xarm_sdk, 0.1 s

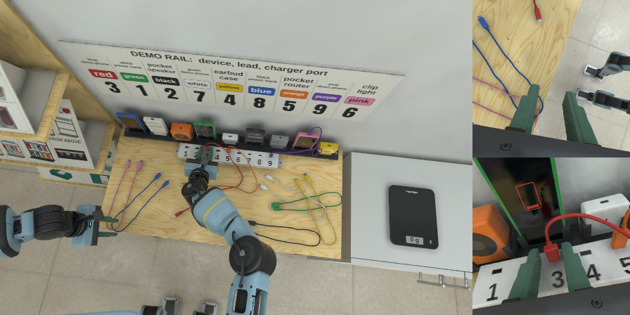R 737 -77 54, 89 0 -45, -1 -100 0, 27. L 417 159 158, 6 -40 -91, -99 -14 0, 30. Base. Camera 388 -232 1123, 30 4 -95, 12 -99 0
right.set_servo_cartesian([737.0, -77.2, 53.8, -179.6, -63.0, -0.6])
right.set_gripper_position(207)
left.set_servo_cartesian([417.3, 158.7, 157.9, -179.8, -24.0, -81.8])
left.set_gripper_position(235)
base.move(0.0, 0.0, 0.0)

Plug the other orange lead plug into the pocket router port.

right.set_servo_cartesian([726.0, -77.4, 55.9, -177.7, -62.4, -3.4])
left.set_servo_cartesian([417.3, 158.8, 157.8, -179.8, -24.0, -81.8])
base.move(0.2, 0.0, 0.0)
